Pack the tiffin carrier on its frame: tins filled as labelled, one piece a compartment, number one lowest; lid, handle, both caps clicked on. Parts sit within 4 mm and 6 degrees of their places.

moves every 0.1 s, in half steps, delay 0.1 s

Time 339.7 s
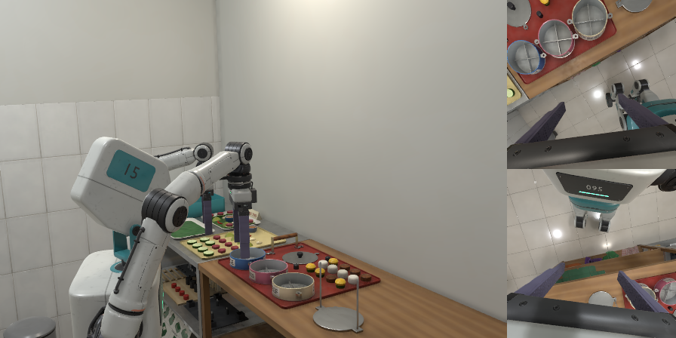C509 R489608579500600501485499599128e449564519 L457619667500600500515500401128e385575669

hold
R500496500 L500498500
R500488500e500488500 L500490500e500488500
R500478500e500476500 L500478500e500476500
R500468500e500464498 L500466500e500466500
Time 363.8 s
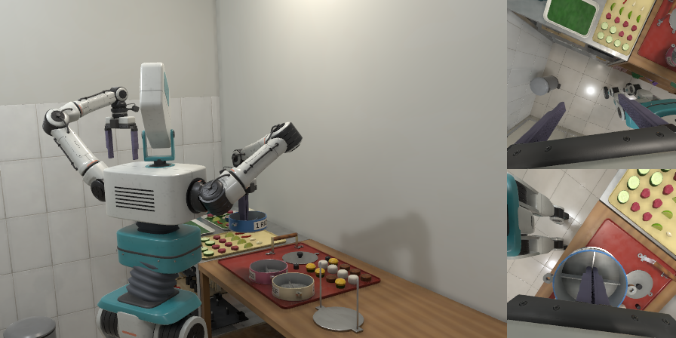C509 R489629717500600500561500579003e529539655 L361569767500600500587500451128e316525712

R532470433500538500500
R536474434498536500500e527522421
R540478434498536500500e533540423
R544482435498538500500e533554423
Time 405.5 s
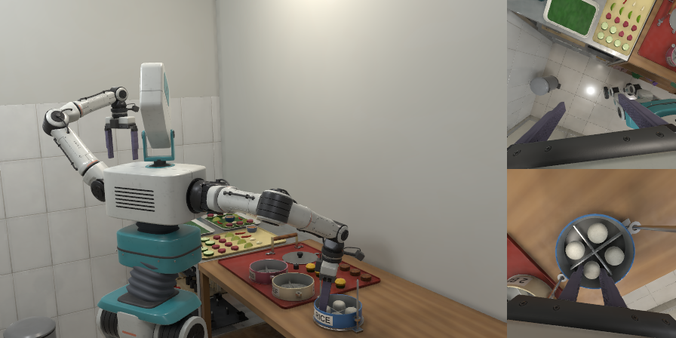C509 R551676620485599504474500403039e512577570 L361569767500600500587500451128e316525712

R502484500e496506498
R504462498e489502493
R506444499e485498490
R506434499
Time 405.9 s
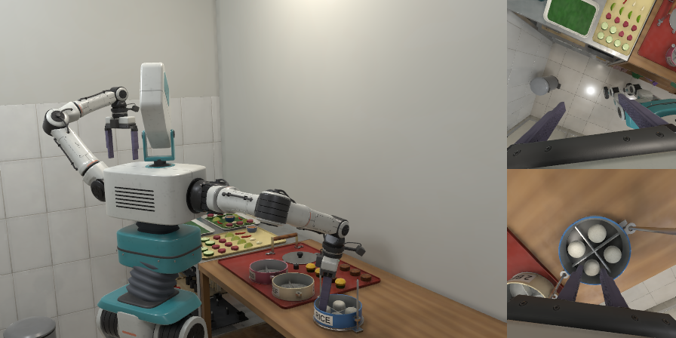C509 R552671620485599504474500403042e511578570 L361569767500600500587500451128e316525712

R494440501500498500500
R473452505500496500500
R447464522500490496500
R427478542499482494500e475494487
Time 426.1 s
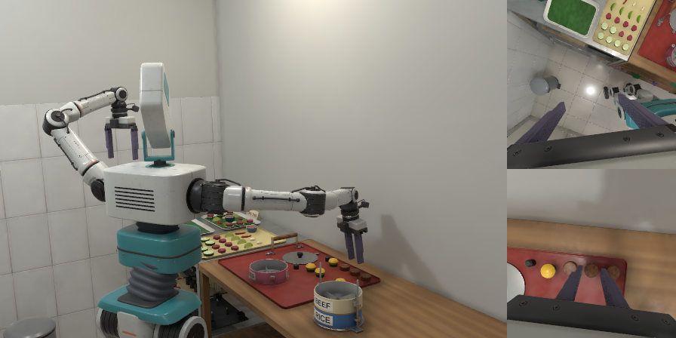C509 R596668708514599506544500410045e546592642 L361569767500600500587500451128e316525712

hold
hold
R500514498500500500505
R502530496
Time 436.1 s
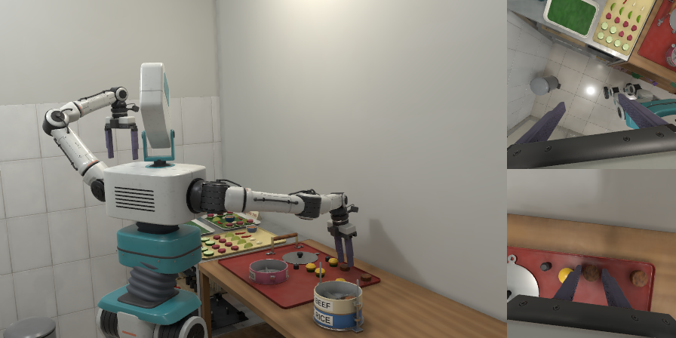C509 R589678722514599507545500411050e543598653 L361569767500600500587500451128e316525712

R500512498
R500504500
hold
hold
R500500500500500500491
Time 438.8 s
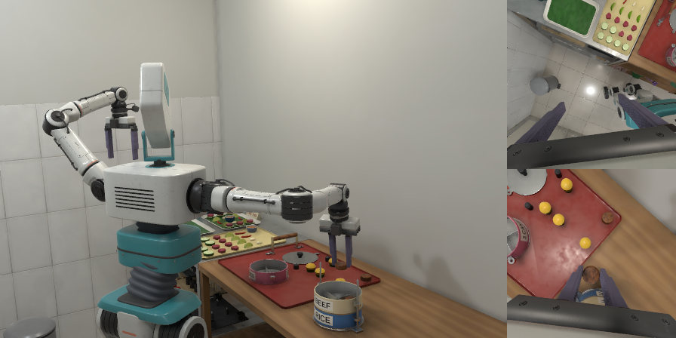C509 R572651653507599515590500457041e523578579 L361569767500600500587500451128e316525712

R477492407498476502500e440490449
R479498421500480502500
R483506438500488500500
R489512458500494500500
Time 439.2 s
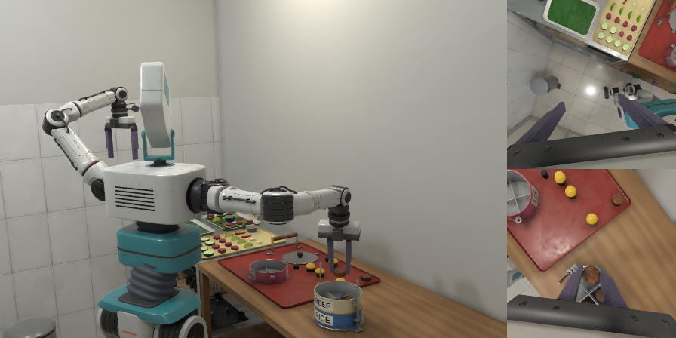C509 R567651634504599516596500472041e511576569 L361569767500600500587500451128e316525712

R495512477
R499508490
hold
R500500500498500500500
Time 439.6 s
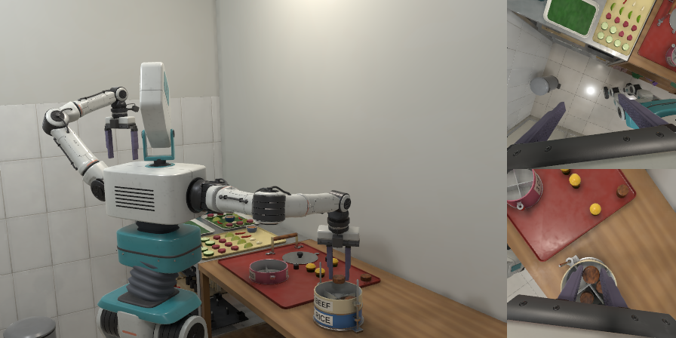C509 R566653629504599516597500474041e509576568 L361569767500600500587500451128e316525712

hold
hold
hold
R502518500
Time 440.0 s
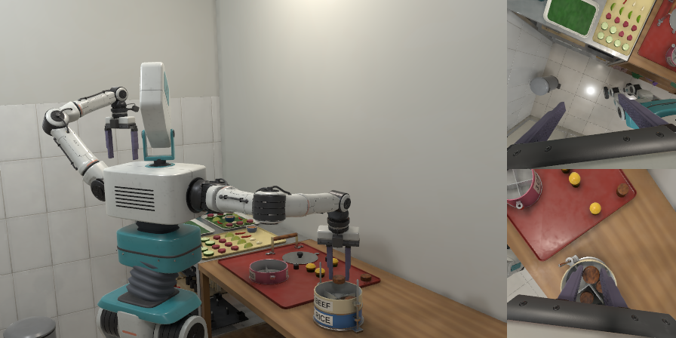C509 R566653629504599515597500474041e509576568 L361569767500600500587500451128e316525712

R502536500
R500546500
R500548500
R500540500e506510503
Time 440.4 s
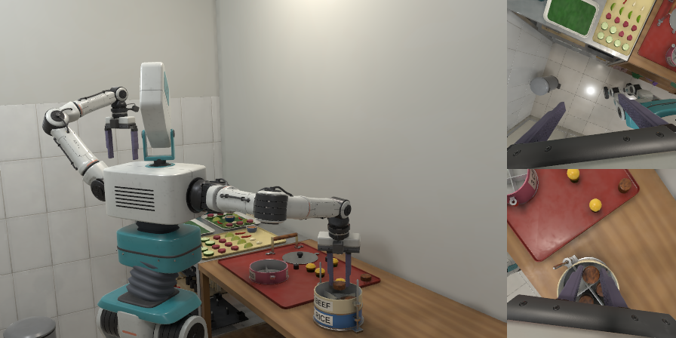C509 R566661629504599515597500474041e511576569 L361569767500600500587500451128e316525712

R500528500
R500514500
hold
hold
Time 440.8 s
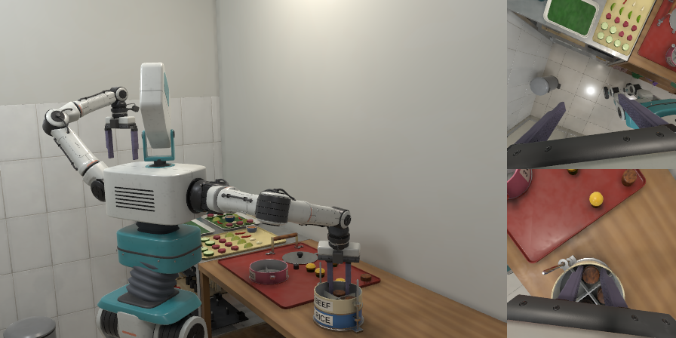C509 R566666629504599515597500474041e511577570 L361569767500600500587500451128e316525712

R500502500500500500503
hold
R500490498
R498470496
R499450494
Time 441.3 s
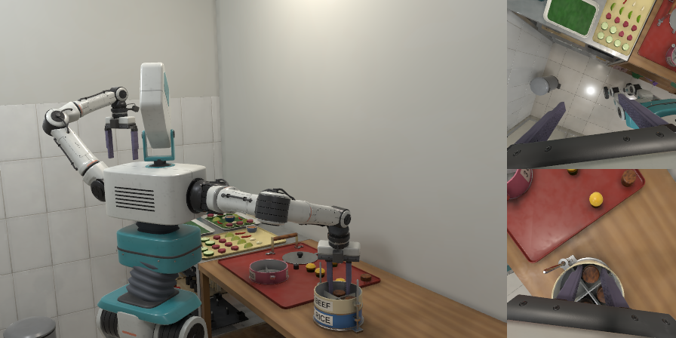C509 R566664629504599515597500474044e511577570 L361569767500600500587500451128e316525712

R499436494
R500434498
R502442504500502502500e500502500
R512460521500508502500
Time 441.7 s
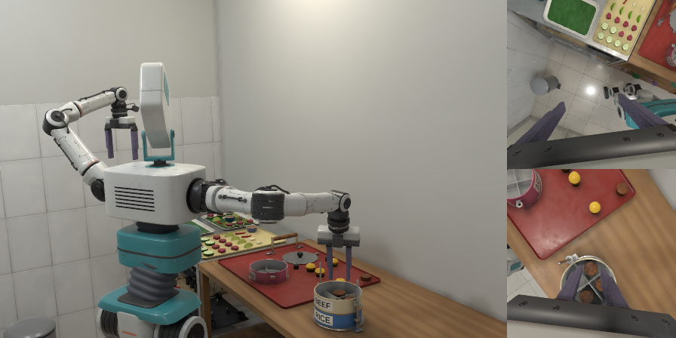C509 R566651628504599515597500474044e508575568 L361569767500600500587500451128e316525712

R527482545498520502500
R533498560498530504500
R533506562498534504500
R534508558498536504500
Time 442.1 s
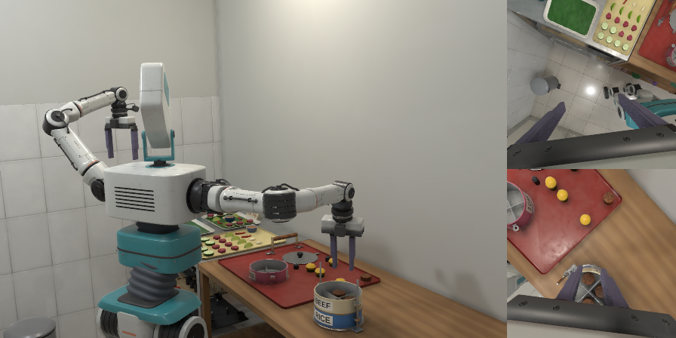C509 R571647638504599513591502458044e516576573 L361569767500600500587500451128e316525712

R534512558498536504500
R533514560498536502500
R532514558496536502500
R532514558496536502500
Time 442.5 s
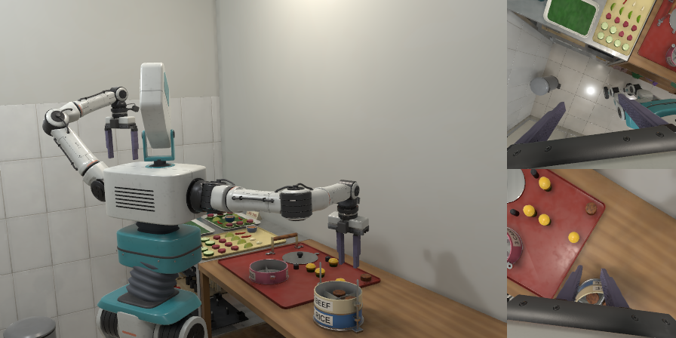C509 R579650653504599509573503432044e531579588 L361569767500600500587500451128e316525712

R532516558498536502500
R532516558498536502500
R530518558498536504500
R530520558498536504500
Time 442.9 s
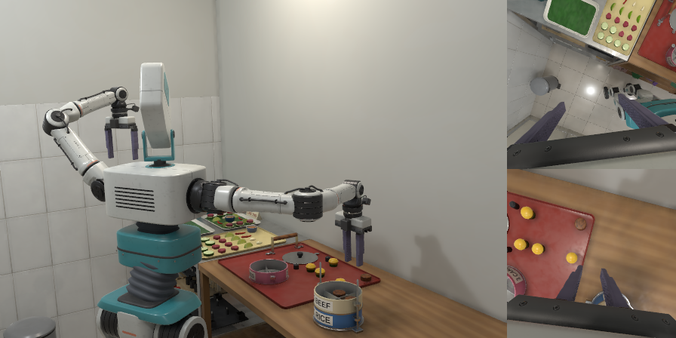C509 R586654666504600506552503414044e539584602 L361569767500600500587500451128e316525712

R532520558498536502500
R532520558498536502500
R530520556498536502500e521512575
R530522556496536502500
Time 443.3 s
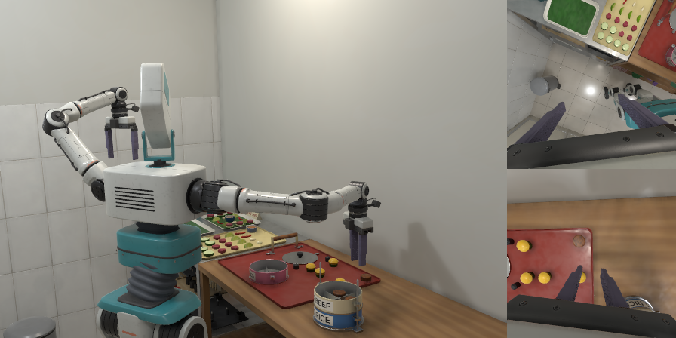C509 R593659678502600503526502403044e545589618 L361569767500600500587500451128e316526712

R530524558498536502500
R528530554498532502500
R526530549498528500500
R522528539498520500500
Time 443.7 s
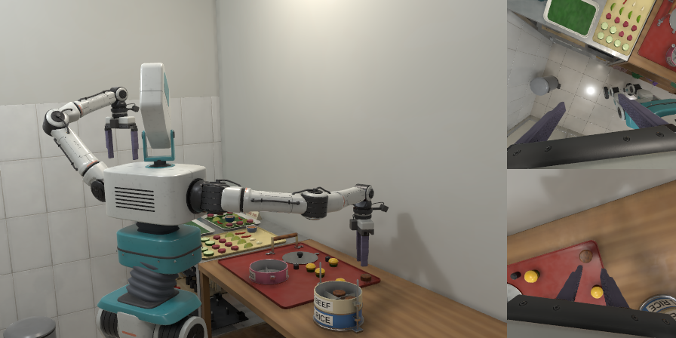C509 R598664689500600501504501400044e546591633 L361569767500600500587500451128e316526712

R513524524500510500500
R507518511
R504508502500500498500
hold
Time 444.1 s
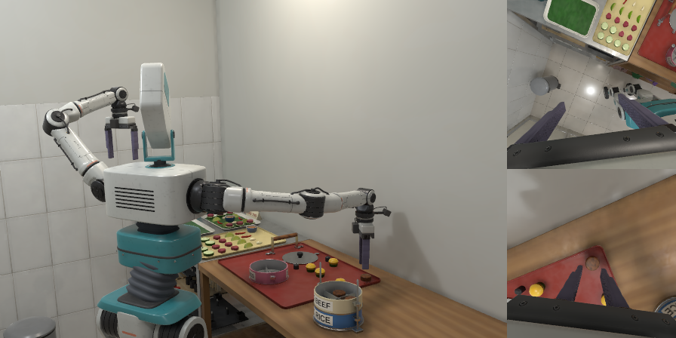C509 R600669694500600500497500400044e545594644 L361569767500600500587500451128e316526712

hold
hold
hold
R500514500500500500506
R500528498
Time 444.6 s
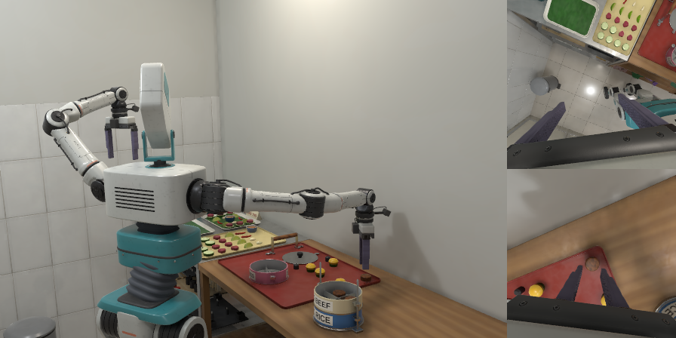C509 R601669694500600500497500400044e545594644 L361569767500600500587500451128e316526712

R500540498
R500544500
R500536502
R502524500
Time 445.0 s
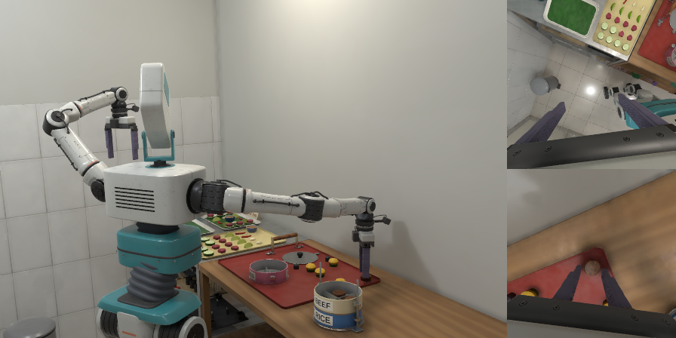C509 R601677693500600500497500400050e545597645 L361569767500600500587500451128e316526712

R500512498
hold
hold
hold
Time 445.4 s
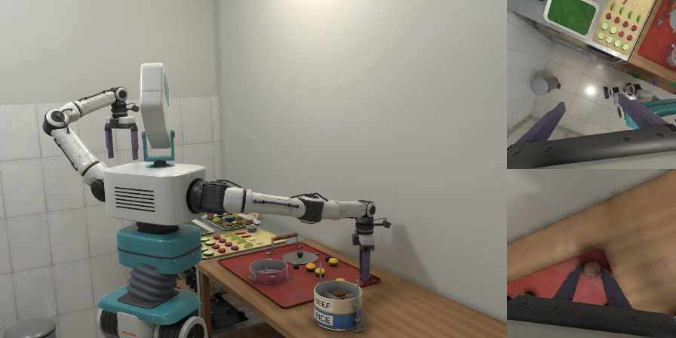C509 R601680693500600500497500400050e544599646 L361569767500600500587500451128e316526712

R500500500500500500490
hold
hold
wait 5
R500478498
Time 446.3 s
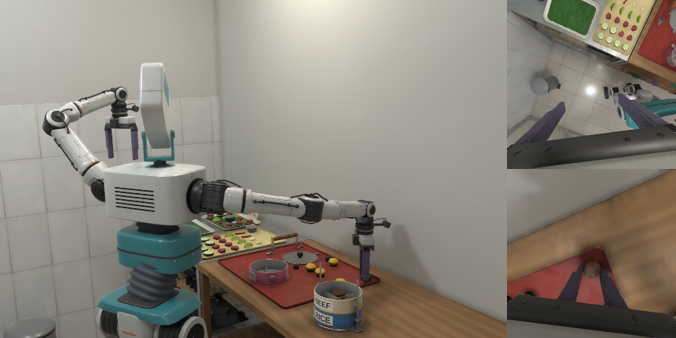C509 R601680693500600500497500400040e544599646 L361569767500600500587500451128e316526712

R495456491
R478444467500504500500
R459442439500506500500
R449446420500506502500
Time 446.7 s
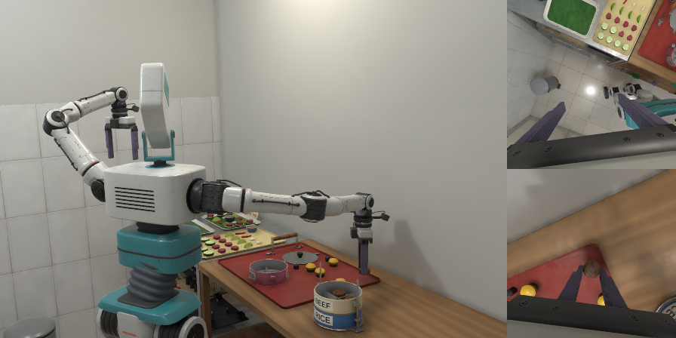C509 R596669686501600500494500400040e546593631 L361569767500600500587500451128e316526712

R446454411500508502500
R448460409500508502500
R451462406500508502500
R453466402500508504500
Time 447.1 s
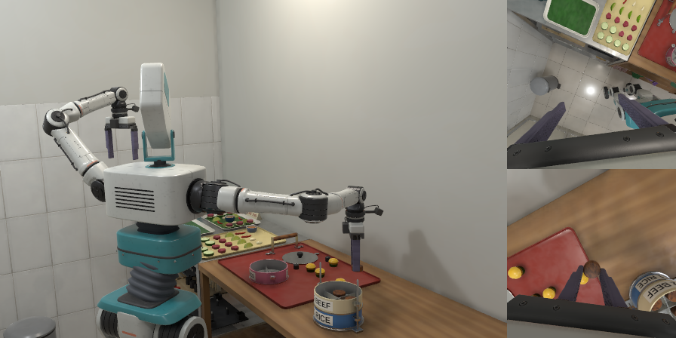C509 R585659667501600500489500401040e541586606 L361569767500600500587500451128e316526712

R453468400500508504500
R453470400500510502500
R453472400500510502500
R449476401500508502500e433470422
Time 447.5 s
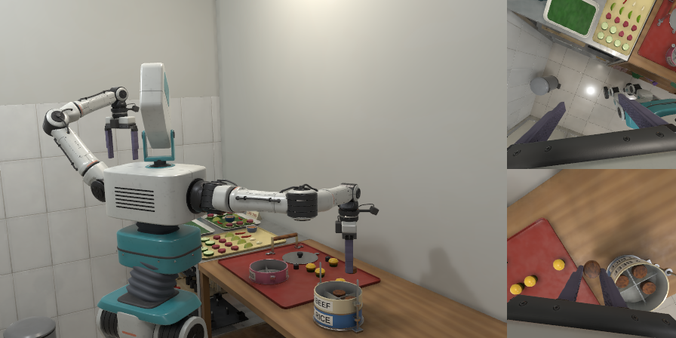C509 R575652645501600500482500402040e529578586 L361569767500600500587500451128e316526712

R442480407500508502500e426476427
R433486416500508502500e419476432
R426492425500508502500e418476442
R428502445500506502500e425482453
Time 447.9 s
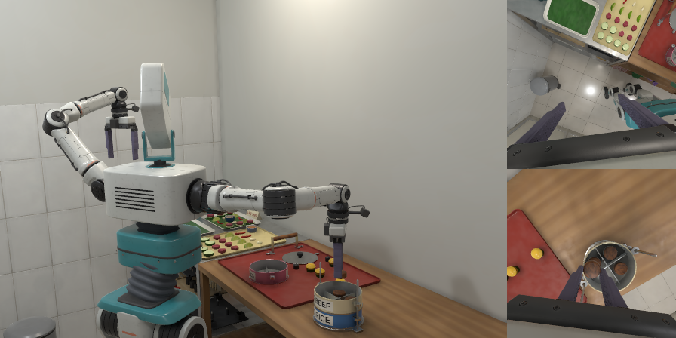C509 R563649628501600500477500403040e516574573 L361569767500600500587500451128e316526712

R438512465500504502500
R458518481
R479518492
R492512497
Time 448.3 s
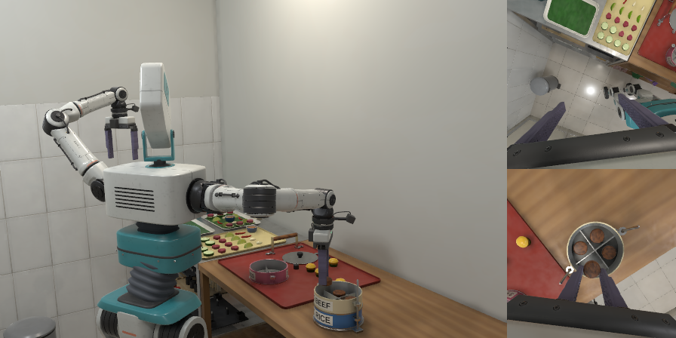C509 R551652621500600500474500403040e502571565 L361569767500600500587500451128e316525712

hold
hold
R500500500
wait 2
R500518500
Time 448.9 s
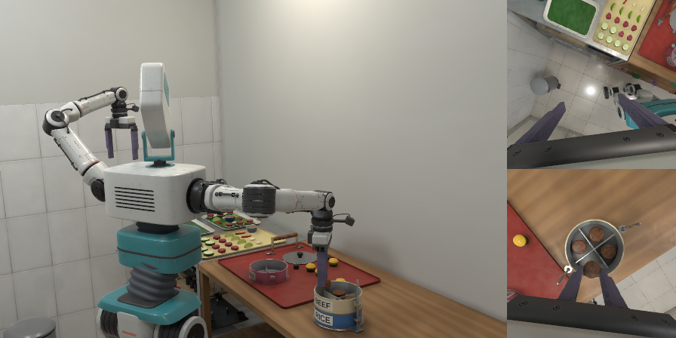C509 R551653621500600500474500403040e502571566 L361569767500600500587500451128e316525712

R500536500
R500546498
R500548498e510508503
R500540500e510508503
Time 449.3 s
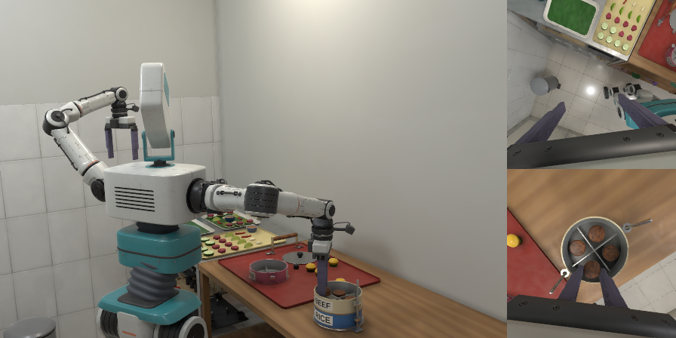C509 R551662620500600500474500403040e504571566 L361569767500600500587500451128e316525712

R500528502e508504503
R500514500e507504505
hold
hold
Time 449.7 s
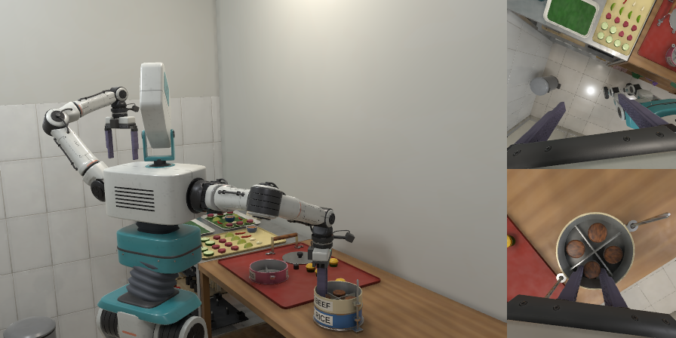C509 R551666620500600500474500403040e506572567 L361569767500600500587500451128e316525712

hold
hold
R500502500500500500504
hold
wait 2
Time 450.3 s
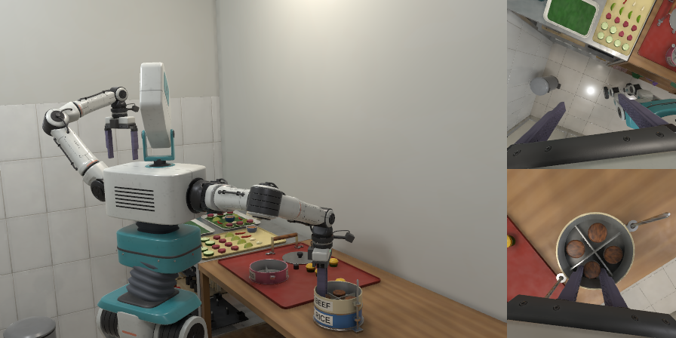C509 R551666620500600500474500403040e506572567 L361569767500600500587500451128e316525712

hold
R502486500
R504466498
R506448497
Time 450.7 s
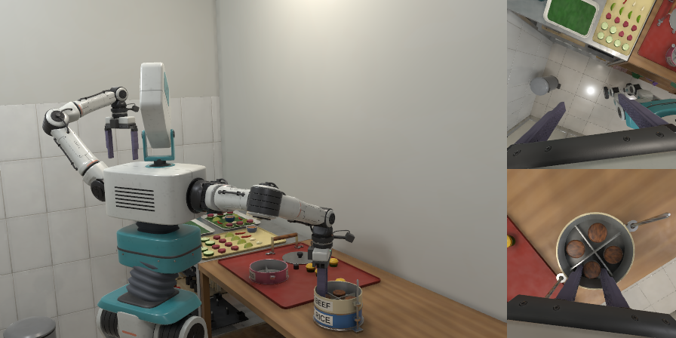C509 R551664620500600500474500403044e505572567 L361569767500600500587500451128e316525712

R508436497
R504436500e489498495
R498442502e487502492
R474456513500498500500
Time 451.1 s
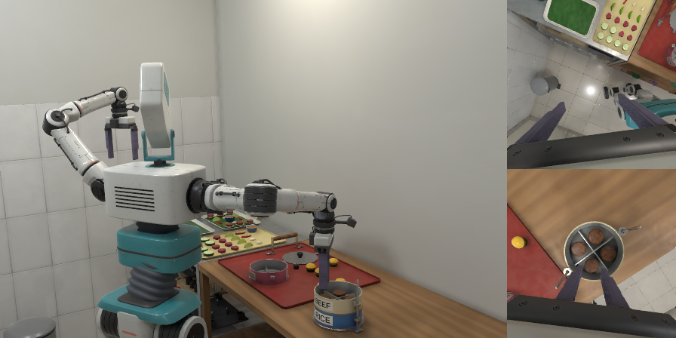C509 R552651620500600500474500403044e502571565 L361569767500600500587500451128e316526712

R442474532500494500500
R424490552500492500500
R426500568500490502500e521504508
R438508583500486502500e554512524
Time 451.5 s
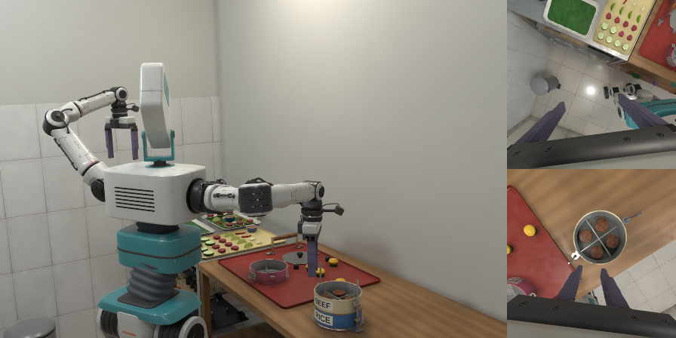C509 R542646627501600500478500402044e500569565 L361569767500600500587500451128e316525712

R453512593500486502500e578516539
R464514599500488502500e594520557
R474516602500488500500e600530572
R480518602502486500500
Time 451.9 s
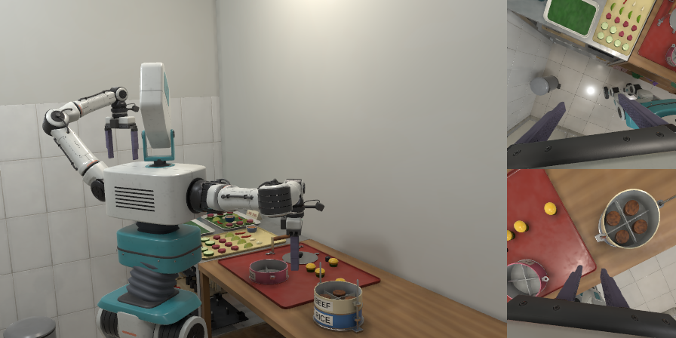C509 R531648646500600499487499401044e516573574 L361569767500600500587500451128e316525712

R486518605502486500500
R486520603500488500500
R482522603500488500500
R480522602502486500500
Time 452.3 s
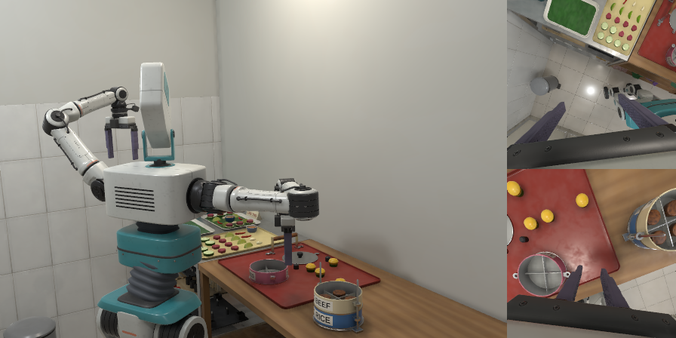C509 R527652669500600499497499400044e536582595 L361569767500600500587500451128e316525712

R476524602502486500500
R471526597502488500500
R469528593502488500500
R470526583502488498500
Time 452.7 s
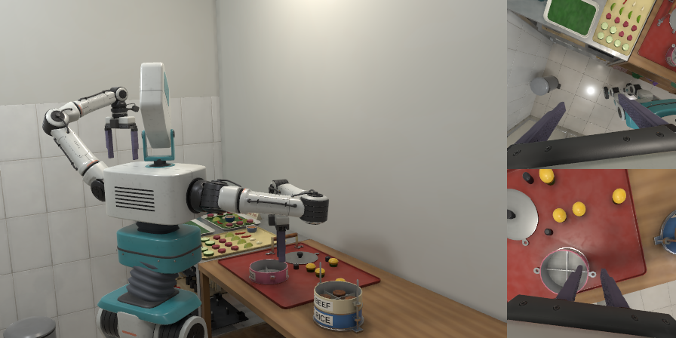C509 R521657691499600499507499400044e545592620 L361569767500600500587500451128e316525712

R472524567502492498500
R480520548e498512552
R489516529502498500500
R494510515
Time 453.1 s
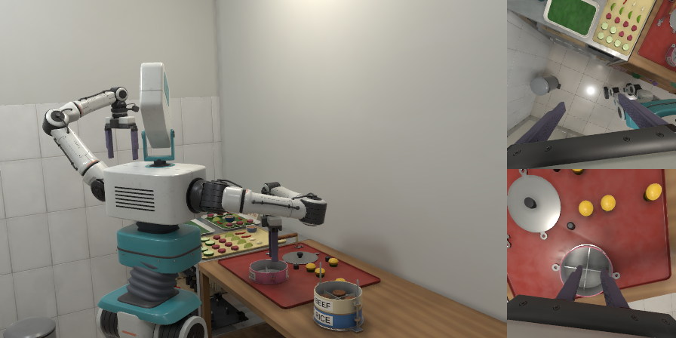C509 R515663707500600500513500401044e545598639 L361569767500600500587500451128e316525712

hold
R500500500500500500500
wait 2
R500502500500500500476
R500518500
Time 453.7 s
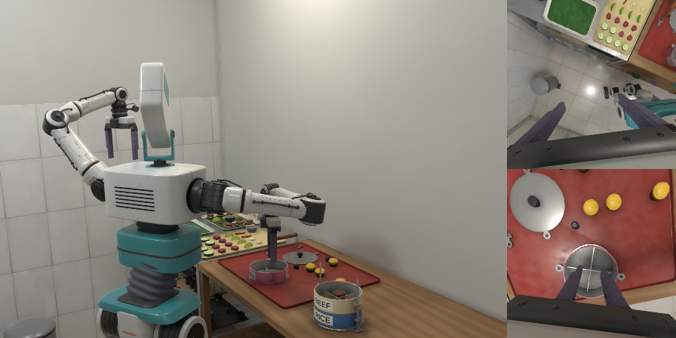C509 R515664708500600500514500401044e545598640 L361569767500600500587500451128e316525712

R502538500
R502556498
R500562500
R500550500
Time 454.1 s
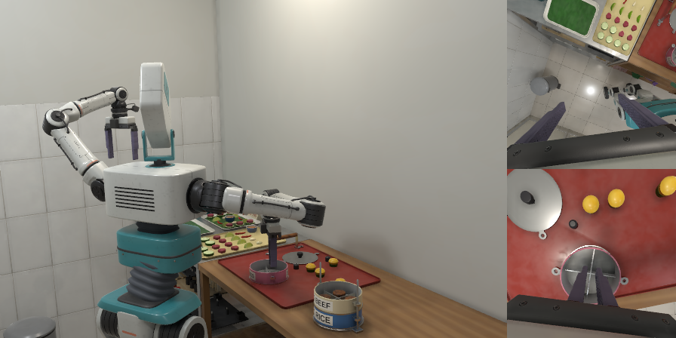C509 R515672708500600500514500401020e544601639 L361569767500600500587500451128e316525712

R500534500
R500516500
hold
hold
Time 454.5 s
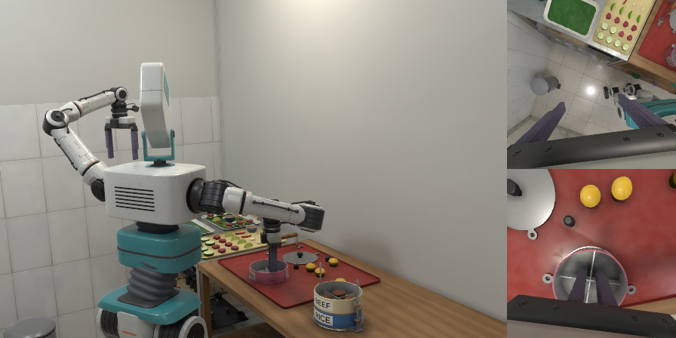C509 R515680708500600500514500401020e544604639 L361569767500600500587500451128e316525712

R500500500500500500480
hold
hold
hold
R500496500
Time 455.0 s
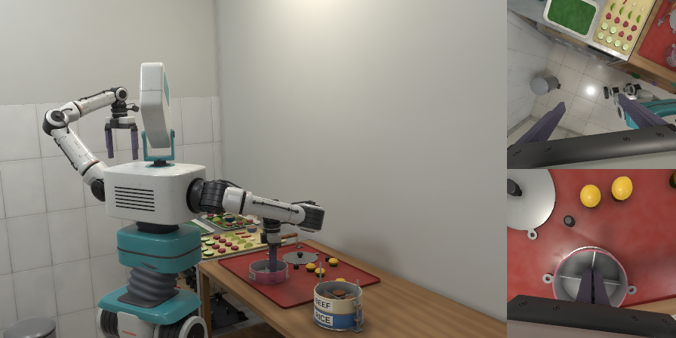C509 R515680708500600500514500401003e544604639 L361569767500600500587500451128e316525712

R500476500
R502452496
R508428483500498500500
R516410466500494500500
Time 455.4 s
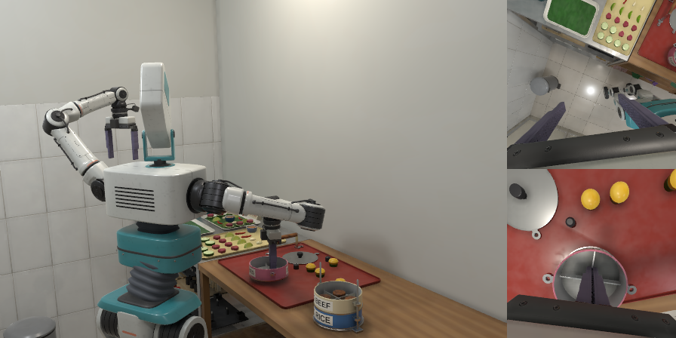C509 R515673707500600500514500401003e545600637 L361569767500600500587500451128e316525712

R524410446500490500500
R532418433500488502500
R535428424498488502500
R538438418498490500500
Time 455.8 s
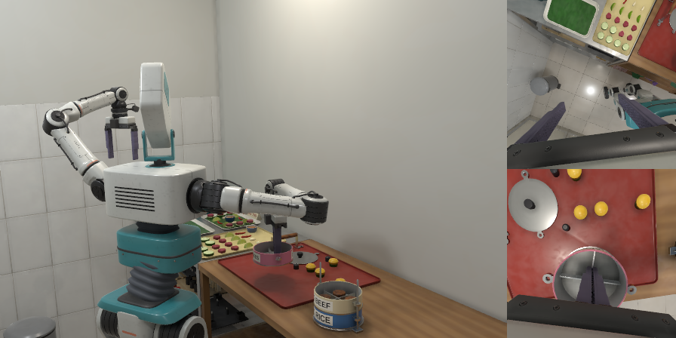C509 R521654695500600501521501402003e545591621 L361569767500600500587500451128e316525712

R540446412498490500500
R543452408500488500500
R543458406500488500500
R543460406498490500500
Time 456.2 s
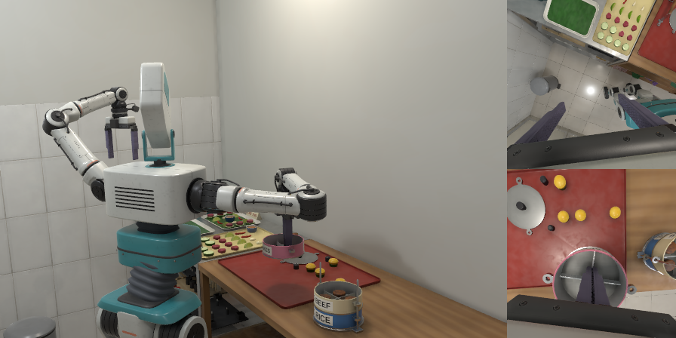C509 R529643678500600501529500404003e540584604 L361569767500600500587500451128e316525712

R545464407498490502500e444478413
R545468405498488500500
R546474403498488500500
R546478401498488500500
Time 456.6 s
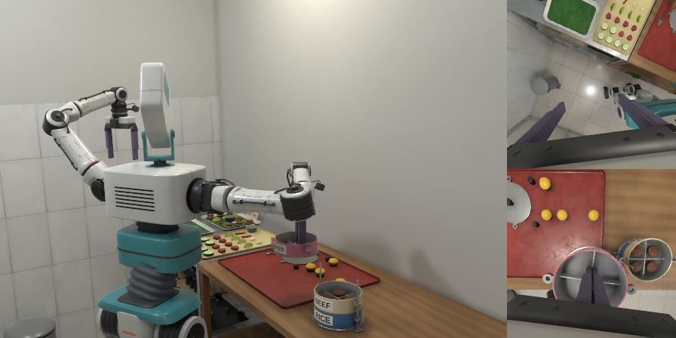C509 R540635654500600500538500407003e523577580 L361569767500600500587500451128e316525712

R546482403500488500500
R546486403500488500500e441500455
R546492401498488500500
R545500405498490500500
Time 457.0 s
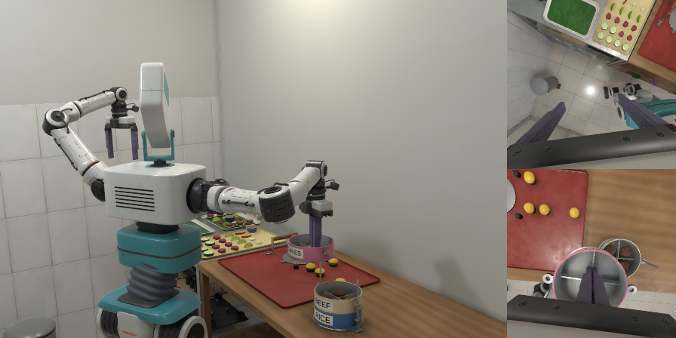C509 R549631635500600501545501411003e513576571 L361569767500600500587500451128e316525712

R538508418498492500500
R529516437
R519522462498498498500
R508522481
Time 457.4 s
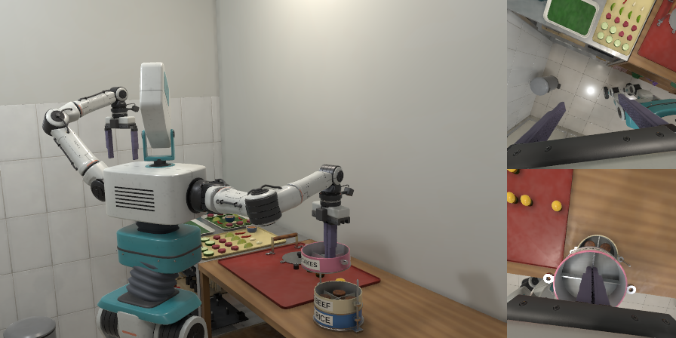C509 R558633617499600500550500413003e504575566 L361569767500600500587500451128e316525712

R503512494e500508500
hold
hold
hold
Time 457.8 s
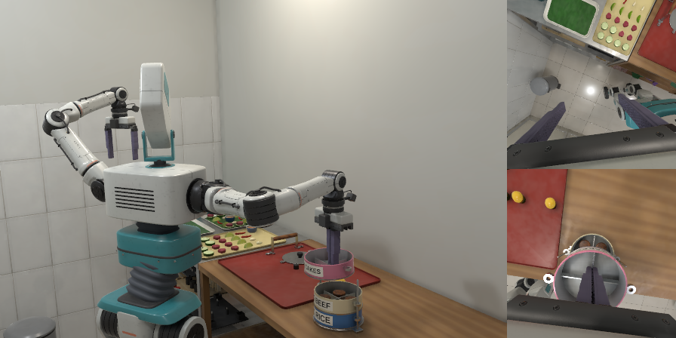C509 R559636615500600499550499414003e503577565 L361569767500600500587500451128e316526712

hold
R515504510500500502500
R532514518500500504500
R536526520497500506500
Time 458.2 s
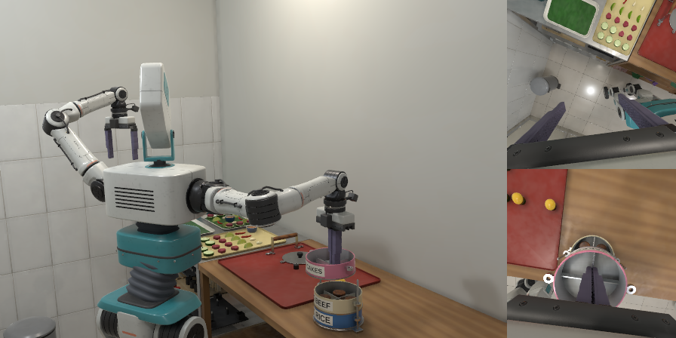C509 R561637616499600499550500414003e505576566 L361569767500600500587500451128e316526712

R532534518496500504500
R519532512498500502500
R507530505
R502524500
